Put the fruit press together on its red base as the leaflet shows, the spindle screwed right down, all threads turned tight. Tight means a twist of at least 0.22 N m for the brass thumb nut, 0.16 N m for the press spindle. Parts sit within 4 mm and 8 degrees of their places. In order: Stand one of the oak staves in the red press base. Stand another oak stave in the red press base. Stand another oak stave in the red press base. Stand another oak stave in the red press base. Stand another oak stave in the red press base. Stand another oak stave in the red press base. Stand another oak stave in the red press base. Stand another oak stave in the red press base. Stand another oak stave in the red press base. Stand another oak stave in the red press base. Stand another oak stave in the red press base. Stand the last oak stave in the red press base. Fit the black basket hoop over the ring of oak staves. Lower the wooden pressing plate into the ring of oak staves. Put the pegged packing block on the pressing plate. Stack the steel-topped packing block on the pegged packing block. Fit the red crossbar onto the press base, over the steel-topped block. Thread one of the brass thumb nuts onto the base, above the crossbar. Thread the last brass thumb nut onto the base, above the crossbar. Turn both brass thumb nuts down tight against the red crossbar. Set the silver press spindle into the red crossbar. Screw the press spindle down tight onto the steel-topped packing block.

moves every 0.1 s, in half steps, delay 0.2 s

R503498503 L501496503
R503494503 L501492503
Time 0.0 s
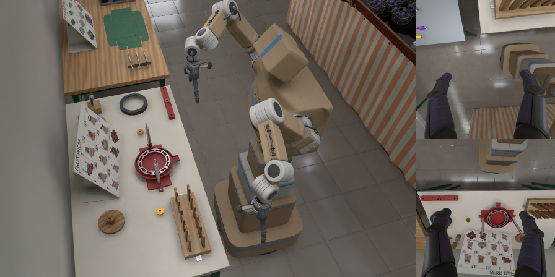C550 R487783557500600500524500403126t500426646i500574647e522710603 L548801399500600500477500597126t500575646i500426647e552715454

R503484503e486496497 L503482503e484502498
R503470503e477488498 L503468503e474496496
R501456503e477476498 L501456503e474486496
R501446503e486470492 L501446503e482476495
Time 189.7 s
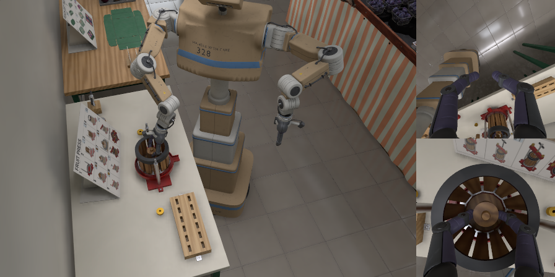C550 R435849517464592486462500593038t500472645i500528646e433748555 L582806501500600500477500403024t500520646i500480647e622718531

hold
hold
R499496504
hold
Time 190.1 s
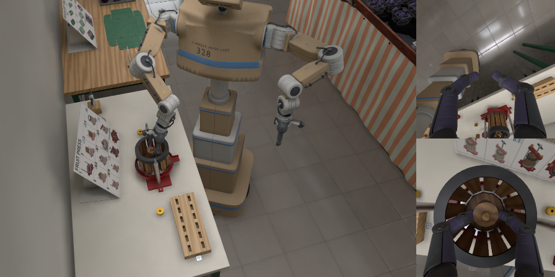C550 R435848517464592486462500592038t500472645i500527646e432747555 L582806501500600500477500403024t500520646i500480647e622718531

hold
R499498504
R497500503
R497502503503500499500
R499506504
R500508504500500500500
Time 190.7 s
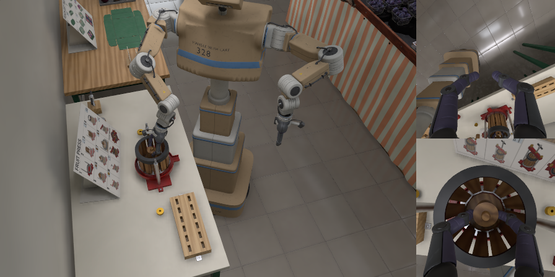C550 R435848517464592486462500592038t500472645i500527646e432747555 L582806501500600500477500403024t500520646i500480647e622718531

R499508504
hold
hold
hold
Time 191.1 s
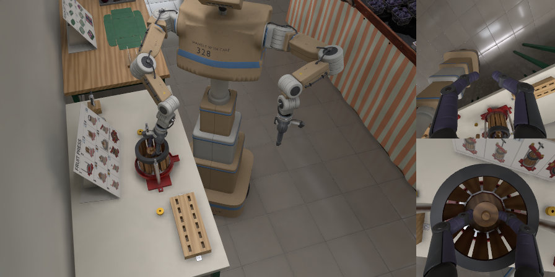C550 R435849517464592486462499593038t500472645i500528646e433748555 L582806501500600500477500403024t500520646i500480647e622718531

R500500504
R500494504
R500490504
R499488504
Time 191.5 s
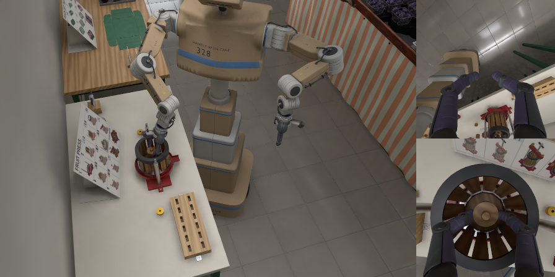C550 R435849517464592486462499592038t500472645i500528646e433748555 L582806501500600500477500403024t500520646i500480647e622718531

hold
R499494504
hold
hold
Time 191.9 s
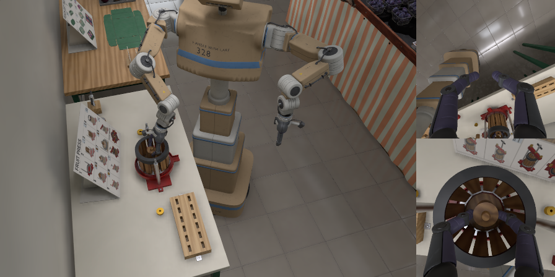C550 R435848517465593486462499592038t500472645i500527646e432747555 L582806501500600500477500403024t500520646i500480647e622718531

R497498503
R495498502
R497502503
R499506504498500499500
R499508504
R497508503
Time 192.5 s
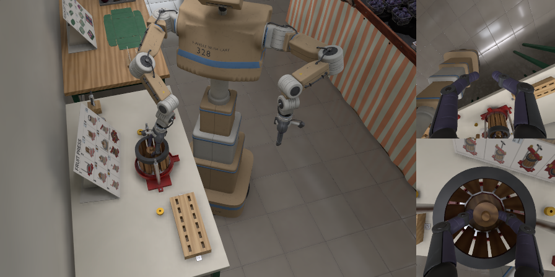C550 R435848517465593487462499593038t500472645i500527646e432747555 L582806501500600500477500403024t500520646i500480647e622718531

hold
hold
hold
R500496504
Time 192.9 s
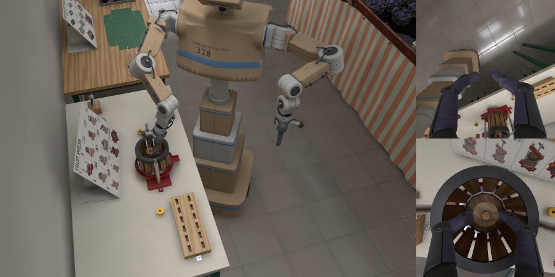C550 R434849517465592486462500593038t500472645i500528646e432748556 L582806501500600500477500403024t500520646i500480647e622718531

R500488504
R499488504
hold
hold
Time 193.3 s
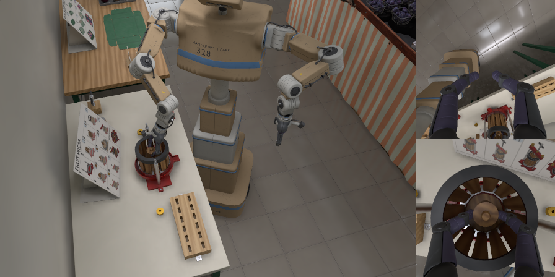C550 R435849517465593486462500592038t500472645i500527646e432747556 L582806501500600500477500403024t500520646i500480647e622718531

hold
R503496503
R505498504502500501500
R505498504
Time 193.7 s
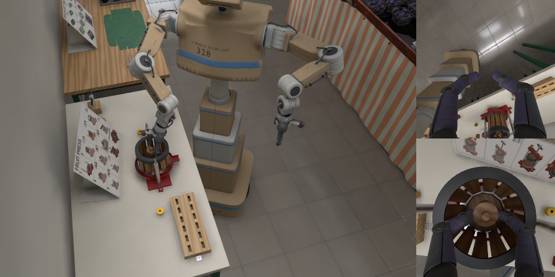C550 R435848517465593486462500592038t500472645i500527646e431747556 L582806501500600500477500403024t500520646i500480647e622718531

R505500504
R502504505
R499506504
R497508503
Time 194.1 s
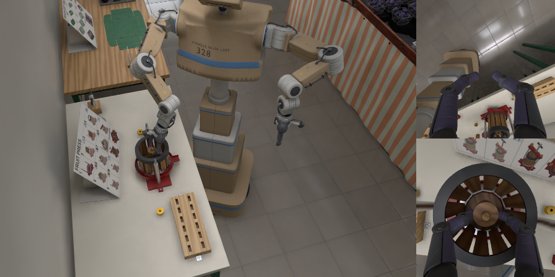C550 R436848517464593487462499592038t500472645i500527646e433747555 L582806501500600500477500403024t500520646i500480647e622718531

R499508502
hold
hold
R500502504
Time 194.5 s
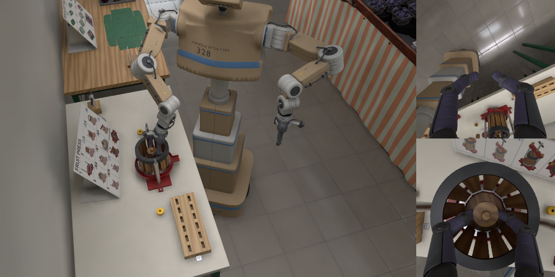C550 R436849517464592487462499593038t500472645i500528646e433748555 L582806501500600500477500403024t500520646i500480647e622718531

R500496504
R500492504
R499488504
hold
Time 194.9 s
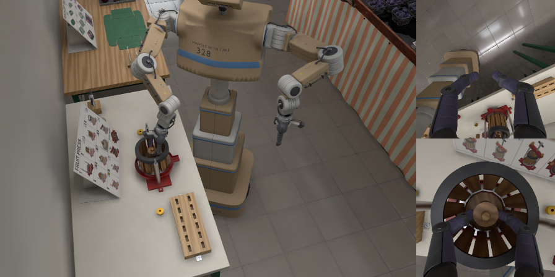C550 R436849518464593487462498592038t500472645i500527646e433748555 L582806501500600500477500403024t500520646i500480647e622718531

hold
hold
R497498501
R496500499
R498504499
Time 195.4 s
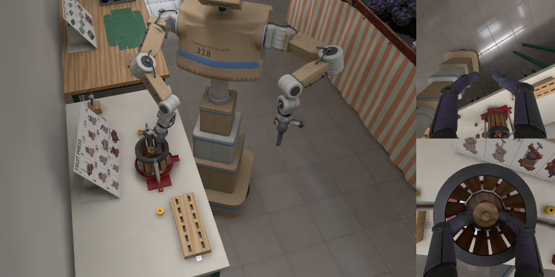C550 R436848518464593487462499592038t500472645i500527646e433747555 L582806501500600500477500403024t500520646i500480647e622718531

R497506501
R499508504
R499508504
hold
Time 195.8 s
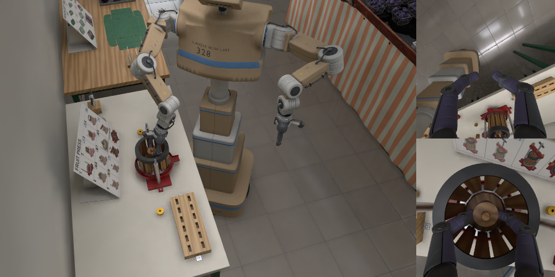C550 R435849517464593487462499593038t500472645i500527646e433748555 L582806501500600500477500403024t500520646i500480647e622718531

hold
hold
R502502505
R502496505
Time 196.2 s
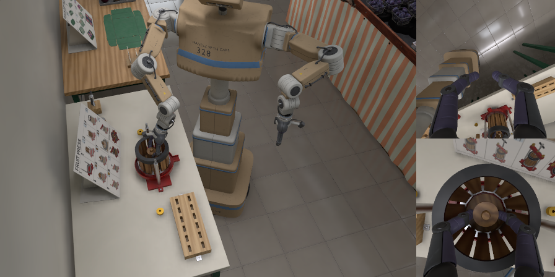C550 R435849517464592487462499593038t500472645i500527646e433748555 L582806501500600500477500403024t500520646i500480647e622718531

R500492504
R499490504
hold
R499494504
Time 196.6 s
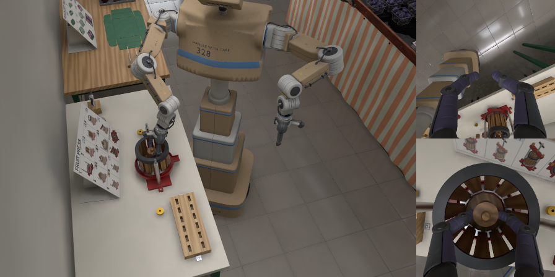C550 R436849517464593487462499592038t500472645i500527646e433748555 L582806501500600500477500403024t500520646i500480647e622718531

hold
R499496504
hold
R498498506
R497498507
R497498507
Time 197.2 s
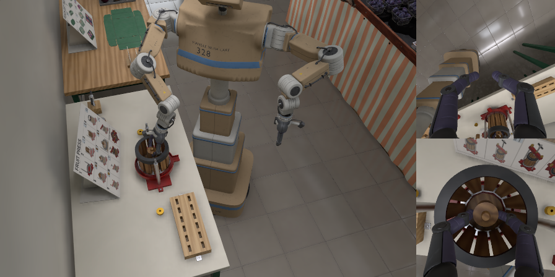C550 R436848517464593487462499592038t500472645i500527646e433747555 L582806501500600500477500403024t500520646i500480647e622718531

R497498507
R498502506502500501500
R498506506
R499508504500500500500
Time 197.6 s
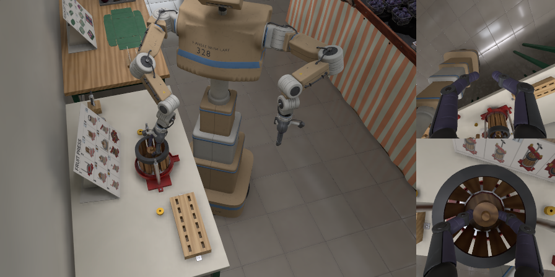C550 R435848518464593487462499592038t500472645i500527646e432747555 L582806501500600500477500403024t500520646i500480647e622718531

R499508504
R500508504
hold
hold
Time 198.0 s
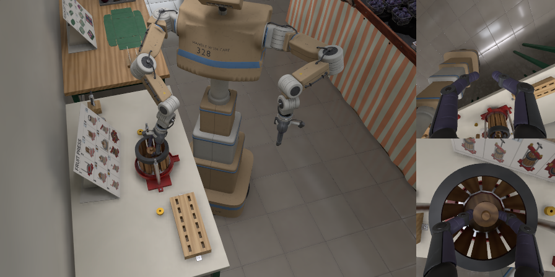C550 R435849518464592487462498593038t500472645i500528646e433748555 L582806501500600500477500403024t500520646i500480647e622718531

R502502505
R502496505
R500492504
R499490504
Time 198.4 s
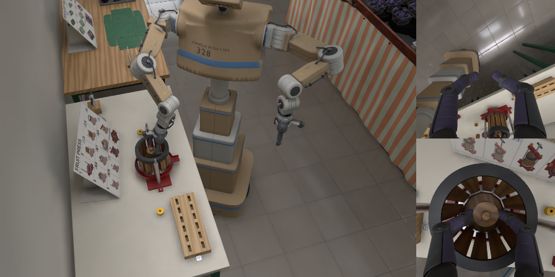C550 R435849518464592487462498593038t500472645i500528646e433748555 L582806501500600500477500403024t500520646i500480647e622718531

hold
R499494504
hold
hold
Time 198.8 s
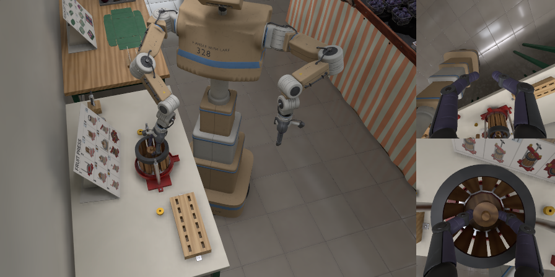C550 R435848518464592487462498592038t500472645i500527646e432747555 L582806501500600500477500403024t500520646i500480647e622718531

R499496502502500494500
R499496502502500488500
R499496502503500486500
R499496504503500486500
R499496502503500486500
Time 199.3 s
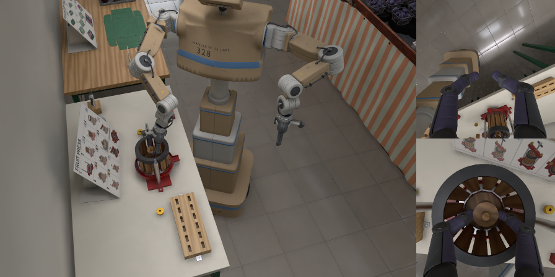C550 R435848518468594488462498592038t500472645i500527646e430747556 L582806501500600500477500403024t500520646i500480647e622718531

R499496502503500486500
hold
hold
hold
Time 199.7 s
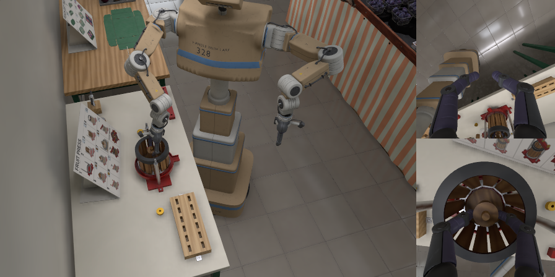C550 R436848518477597491462500592038t500472645i500527646e426746557 L582806501500600500477500403024t500520646i500480647e622718531

R501498503
R503500503498500499500
R503504503
R500508504
R499510504
